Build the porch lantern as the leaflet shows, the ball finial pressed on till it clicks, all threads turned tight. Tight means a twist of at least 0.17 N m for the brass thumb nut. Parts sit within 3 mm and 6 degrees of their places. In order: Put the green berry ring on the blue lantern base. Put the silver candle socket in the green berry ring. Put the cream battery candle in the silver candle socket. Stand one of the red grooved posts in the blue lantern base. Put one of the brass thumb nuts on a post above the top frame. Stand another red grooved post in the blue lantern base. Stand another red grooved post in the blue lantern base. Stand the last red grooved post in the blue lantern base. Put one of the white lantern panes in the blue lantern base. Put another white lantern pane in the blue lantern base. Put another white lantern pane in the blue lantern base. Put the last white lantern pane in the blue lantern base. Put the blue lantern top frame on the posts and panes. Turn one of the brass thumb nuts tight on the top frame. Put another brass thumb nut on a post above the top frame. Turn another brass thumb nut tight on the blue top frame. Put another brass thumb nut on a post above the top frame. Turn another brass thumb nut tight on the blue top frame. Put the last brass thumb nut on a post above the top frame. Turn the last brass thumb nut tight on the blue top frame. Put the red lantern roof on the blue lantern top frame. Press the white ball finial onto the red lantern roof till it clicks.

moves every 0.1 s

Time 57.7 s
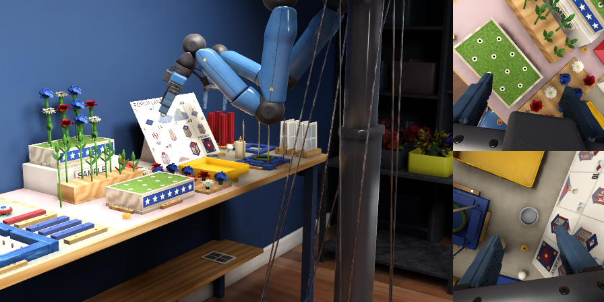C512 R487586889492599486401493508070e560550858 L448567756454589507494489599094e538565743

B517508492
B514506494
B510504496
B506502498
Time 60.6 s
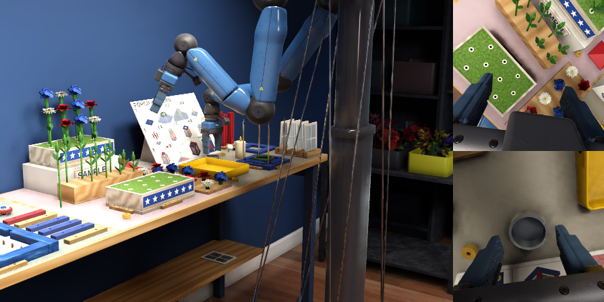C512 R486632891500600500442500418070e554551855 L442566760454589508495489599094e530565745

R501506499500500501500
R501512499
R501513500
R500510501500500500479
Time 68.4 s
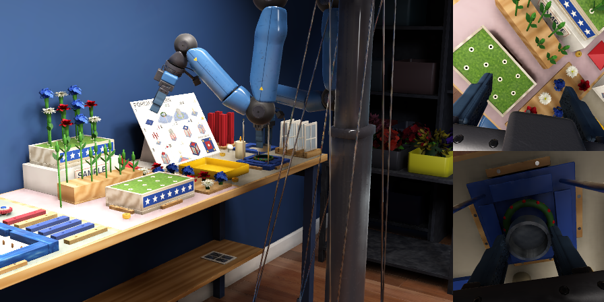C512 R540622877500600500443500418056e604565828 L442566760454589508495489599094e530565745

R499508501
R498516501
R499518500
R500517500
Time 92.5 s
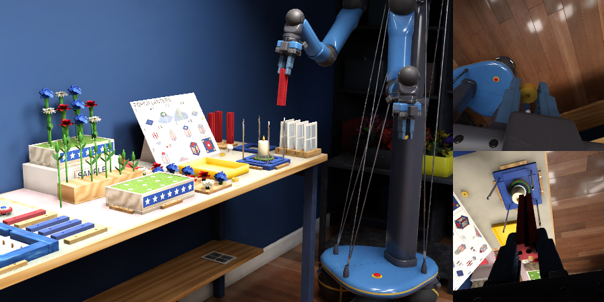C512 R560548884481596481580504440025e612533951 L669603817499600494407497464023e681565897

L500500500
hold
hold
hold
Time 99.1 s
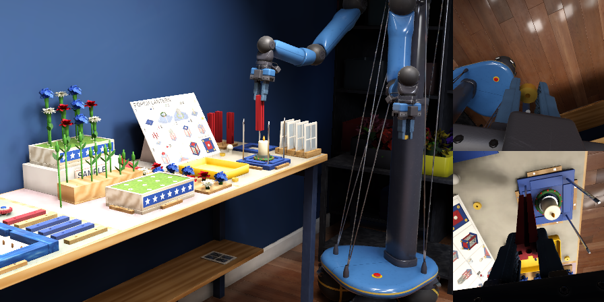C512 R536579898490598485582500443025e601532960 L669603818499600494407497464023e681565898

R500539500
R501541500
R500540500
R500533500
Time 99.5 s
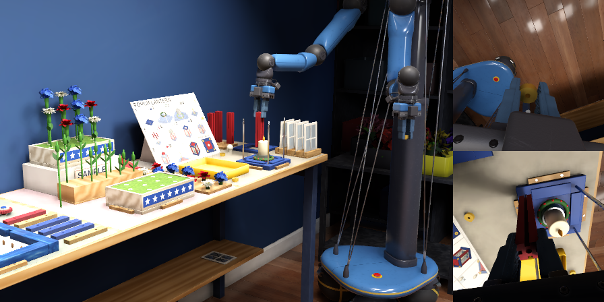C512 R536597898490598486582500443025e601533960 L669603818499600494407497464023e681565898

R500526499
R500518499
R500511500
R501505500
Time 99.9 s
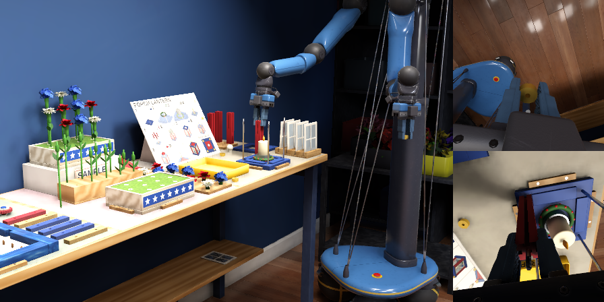C512 R536604898490598485582500443025e600531959 L669603818499600494407497464023e681565898

hold
hold
R501500500500500500517
hold
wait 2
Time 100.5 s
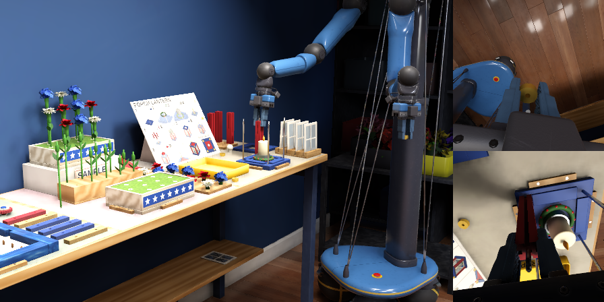C512 R536605898489598485582500443029e601531959 L669603818499600494407497464023e681565898

hold
R500499500
hold
hold
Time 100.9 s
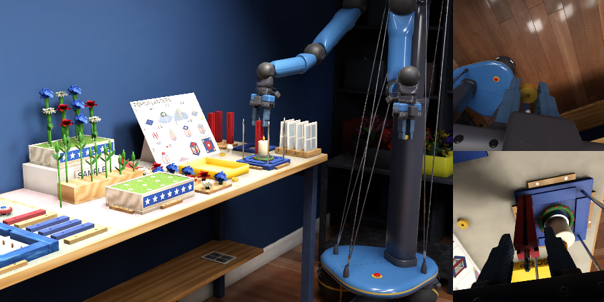C512 R536605898489598486582500443042e601531959 L669603818499600494407497464023e681565897

R499493500
R500480500
R499467503
R497458508
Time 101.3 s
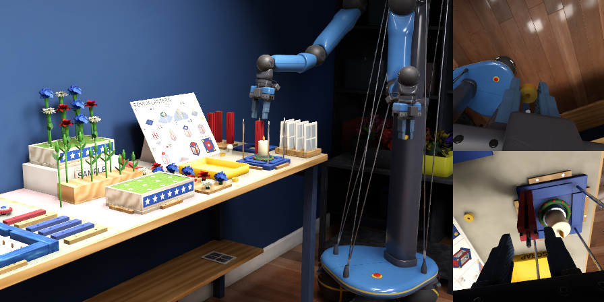C512 R536594899489598485582501443042e602533961 L669603818499600494407497464023e681565897

R491464521
R484483539500499500500
R479497552499498500500
R477500555
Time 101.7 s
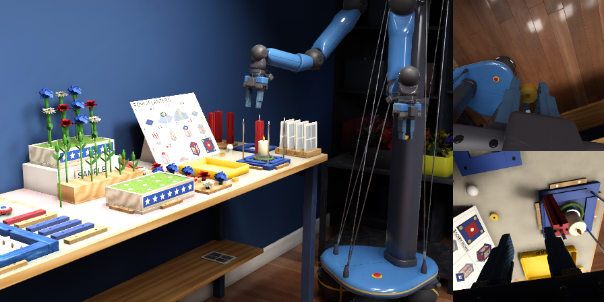C512 R530587913489598484583500444042e600538969 L669603818499600494407497464023e681565897

R477501554500499500500
R478501554500499500500
R479501553500499500500
R479502553500499500500
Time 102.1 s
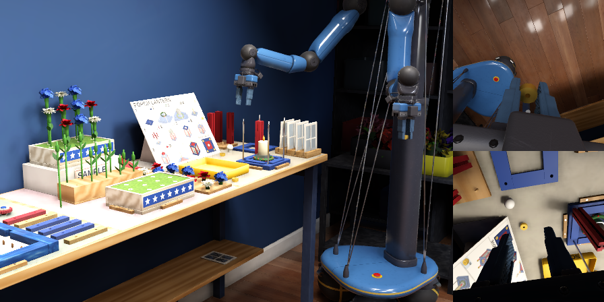C512 R518587940490598483584500446042e597541981 L669603818499600494407497464023e681565898

R478505553500499500500
R478510552500499500500
R479514550500498501500
R480517549
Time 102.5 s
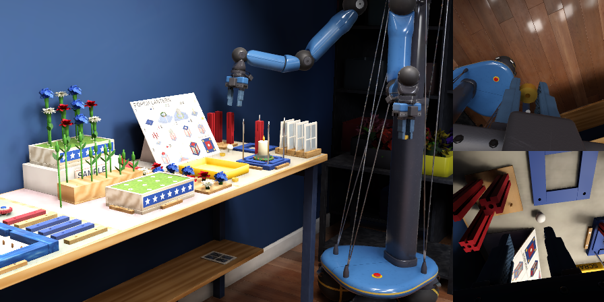C512 R508592963490598483585500448042e593540991 L669603818499600494407497464023e681565897

R484516541
R489511528500500500500
R493506516
hold
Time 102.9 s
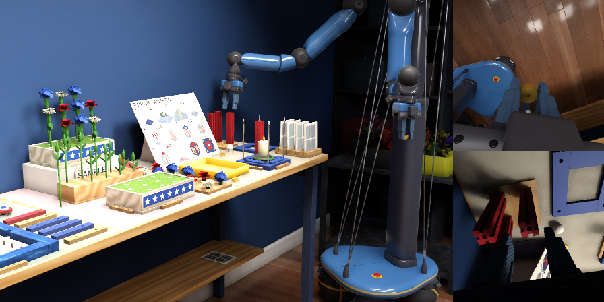C512 R504597974490598482585500448042e589538997 L669603818499600494407497464023e681565898

R500500500
hold
R500500500
hold
hold
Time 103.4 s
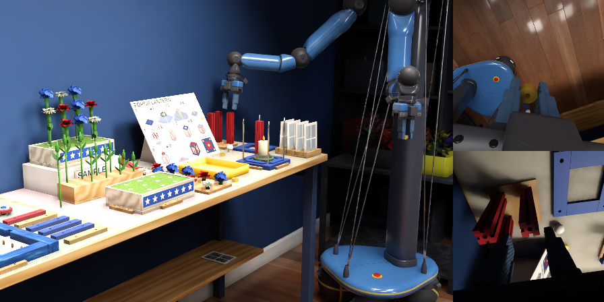C512 R504597974490598483585500448042e589538997 L669603818499600494407497464023e681565897

R502510500499500500500
R503521500
R502522501
R501516501500501501474
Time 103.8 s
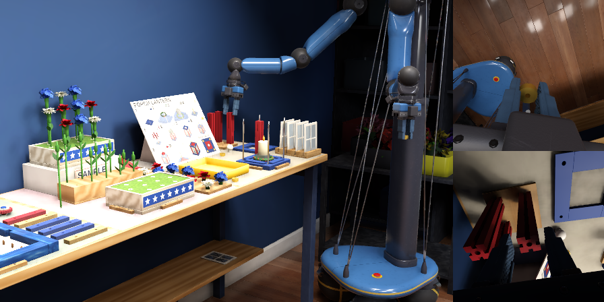C512 R504605974490598482585499448042e589538997 L669603818499600494407497464023e681565898

R500509500
R500504500500500500500
R500500500
hold
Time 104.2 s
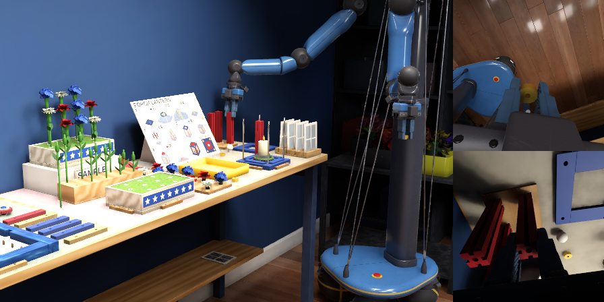C512 R504607974489598482585500448025e589538997 L669603818499600494407497464023e681565898

hold
R500488500
R500476500
R501471499
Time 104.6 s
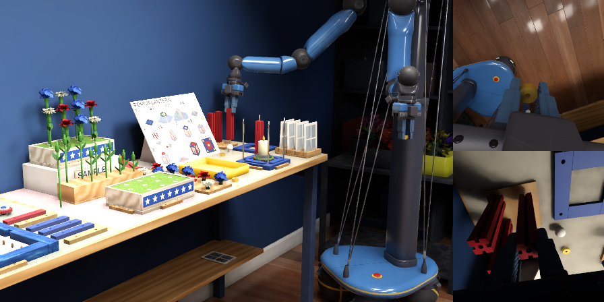C512 R504600974489598482585500447025e590539997 L669603818499600494407497464023e681565898

R502469496
R504465484
R506463471
R511462463
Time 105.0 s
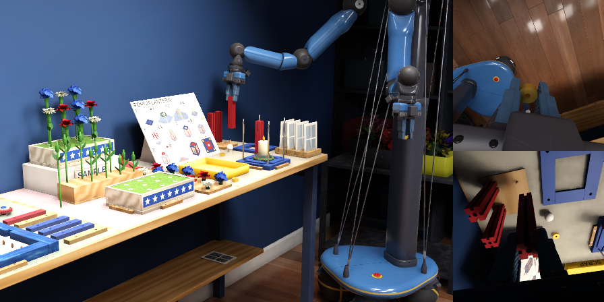C512 R506587967489598482585500447025e590539994 L669602818499600494407497464023e681565898

R516461459500500500500
R521462459
R525464460500501500500
R527467459500501501500
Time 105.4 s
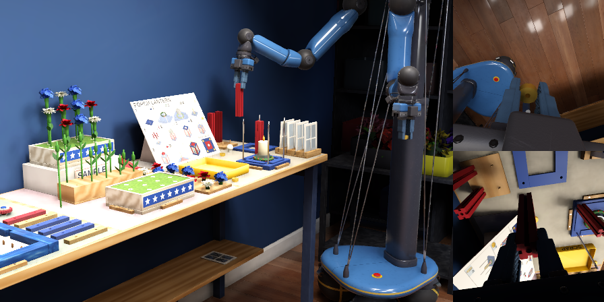C512 R517568947488598482584501446025e593539985 L669603818499600494407497464023e681565898

R529470458499501501500
R530477456499501501500
R531484454499501502500
R532491453
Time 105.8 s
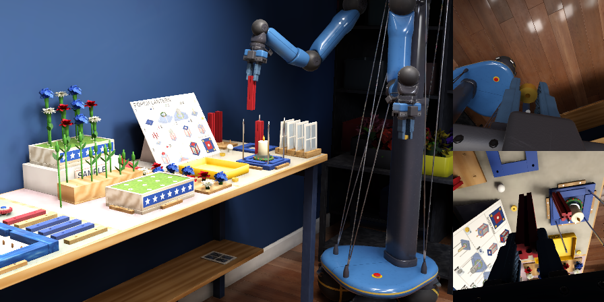C512 R530559927485597482584503445025e598540976 L669603818499600494407497464023e681565898

R533496452500501500500
R534499452
R534500451500501500500
R534500451
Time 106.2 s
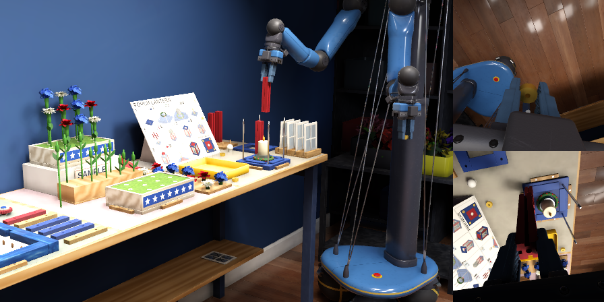C512 R546559905484597482583503444025e605540965 L669603818499600494407497464023e681565898

R534500452499501501500
R533500453
R531500455
R524499465500501501500
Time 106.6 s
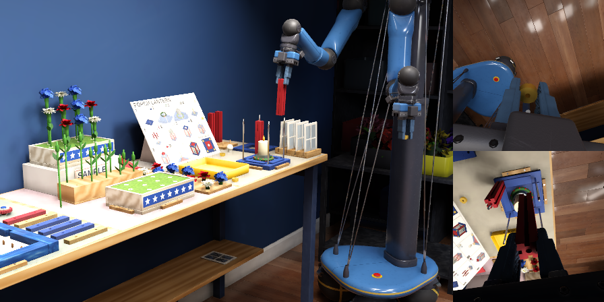C512 R558559887483597482582504443025e612537955 L669603818499600494407497464023e681565898

R516499477
R508500489
hold
hold
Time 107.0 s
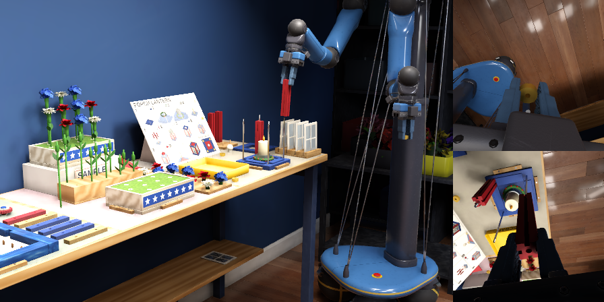C512 R563559881482597482581504442025e615535951 L669603818499600494407497464023e681565898

hold
hold
R501504501
R501509502
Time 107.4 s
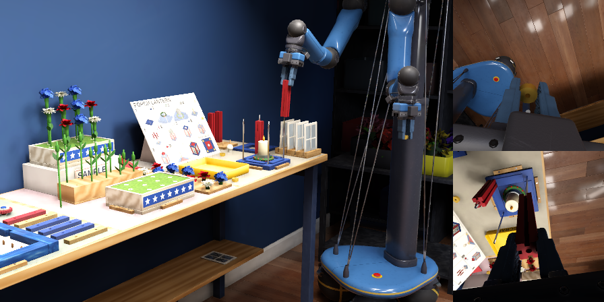C512 R563560881482597482582504442025e615535952 L669603818499600494407497464023e681565898

R501511502
R502510501
R501514501
R500518500
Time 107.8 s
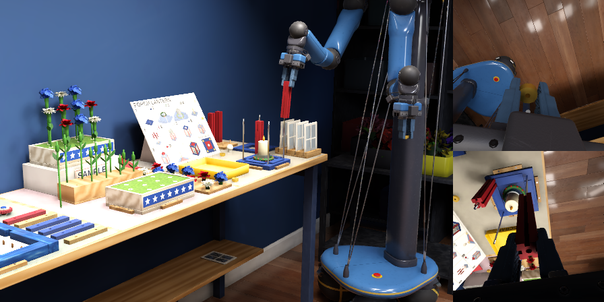C512 R564561882481596481581505442025e616537953 L670602818499600494407497464023e681565898

R499518500
R499518500
hold
hold
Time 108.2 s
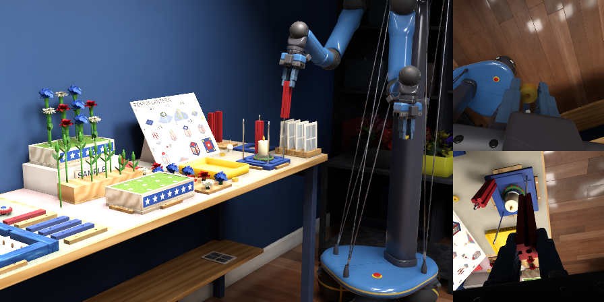C512 R564561882481596481581505442025e616537953 L670602818499600494407497464023e681565898

R498511500
R497504500
R497498500
R498493500
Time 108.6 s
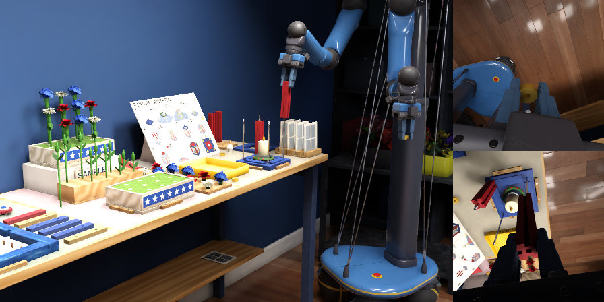C512 R563560881483597482582504442025e615536952 L669603817499600494407497464023e681566897

R500492500500500500500
hold
hold
hold
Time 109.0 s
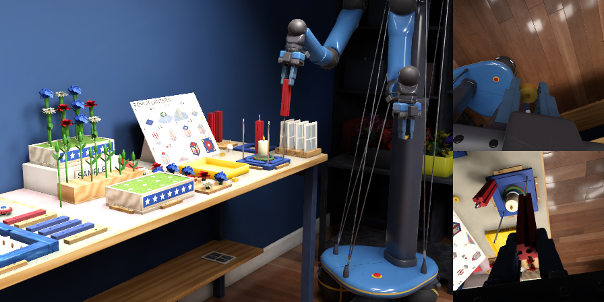C512 R563559882482597482582504442025e615535952 L669602818499600494407497464023e681565897

R500503500
R500507500
R500508500
R501506500
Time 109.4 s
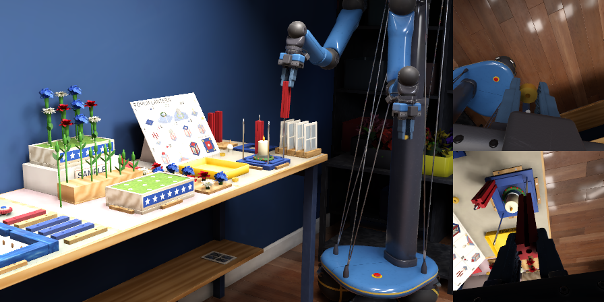C512 R563561881483597482582504442025e615536952 L669603818499600494407497464023e681565897

R501504500
hold
hold
hold
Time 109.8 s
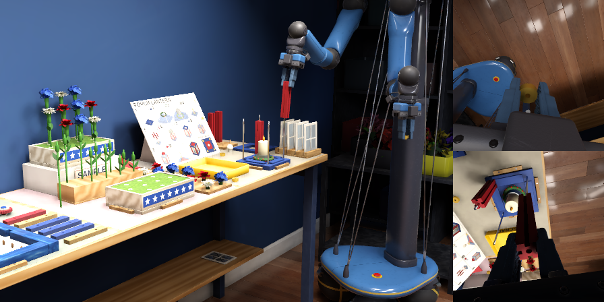C512 R563561882482597482581505442025e615536952 L669602818499600494407497464023e681565898

R500498500
R500493500
R500492500
hold
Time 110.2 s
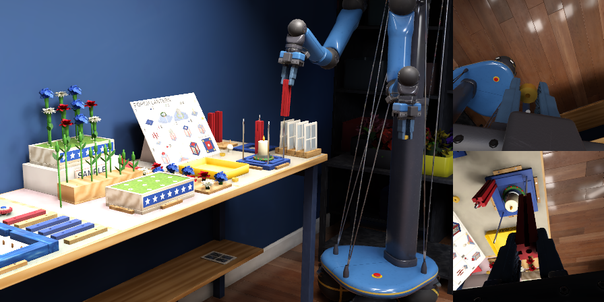C512 R563559881483597482582504442025e615536952 L669603818499600494407497464023e681565897

hold
R500499501
hold
R500503500
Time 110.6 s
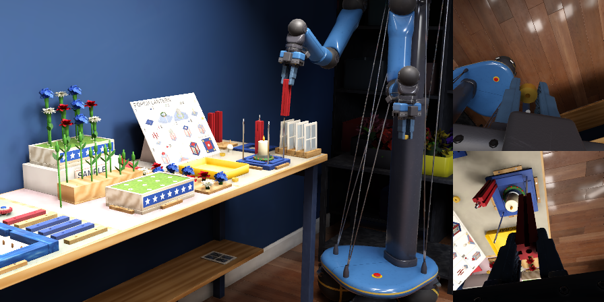C512 R563559882483597482582504442025e615535952 L669603818499600494407497464023e681565897

R501507500
R501508500
R501506500
R500504500
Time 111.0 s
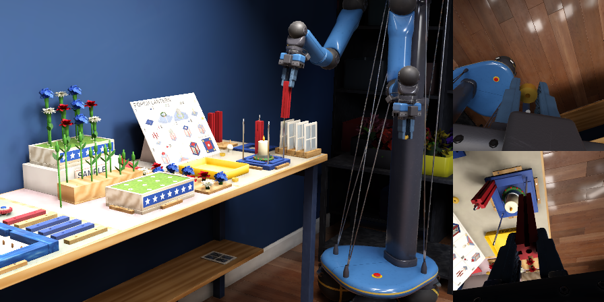C512 R564561881482597482581504442025e615536952 L669602818499600494407497464023e681565898

R500504500
hold
hold
R500498500
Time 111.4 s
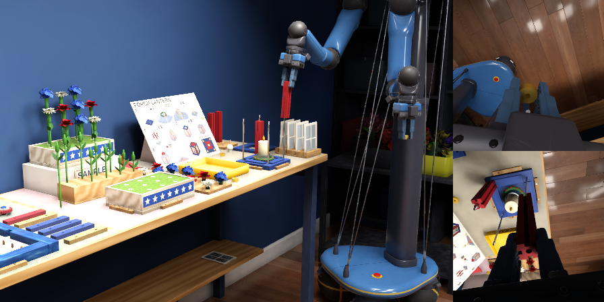C512 R564561881482597482582504442025e615536952 L669603818499600494407497464023e681565898

R500493500
R500492500
hold
hold
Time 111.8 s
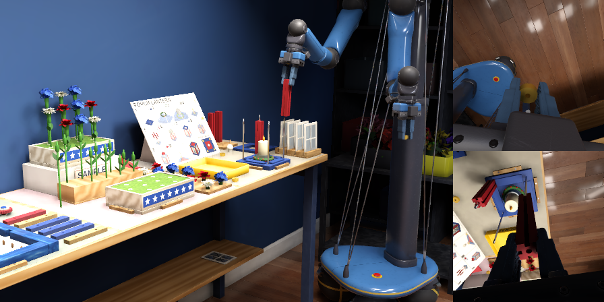C512 R564559881483597482582504442025e615536952 L669603818499600494407497464023e681565897

hold
R498503500
R497507500
R498507500
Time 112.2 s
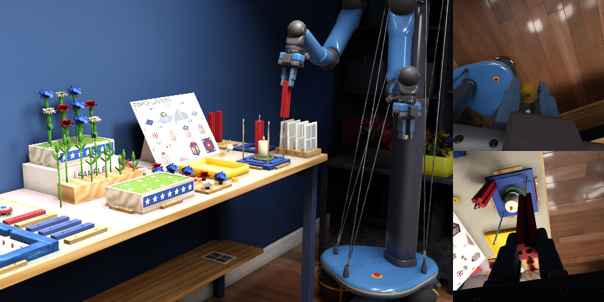C512 R563561881483597482582504442025e615536952 L669603818499600494407497464023e681565897

R499506500
R500504500
hold
hold
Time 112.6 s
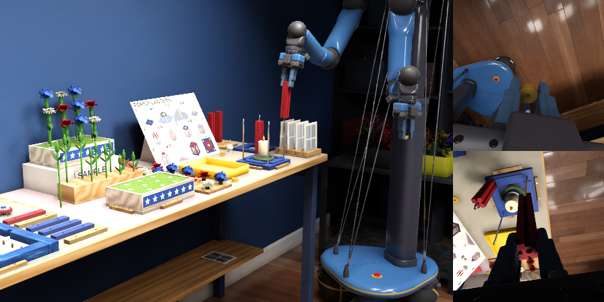C512 R563561881482597482581504442025e615536952 L670602818499600494407497464023e681565898

hold
R500498500
R500493500
R500492500
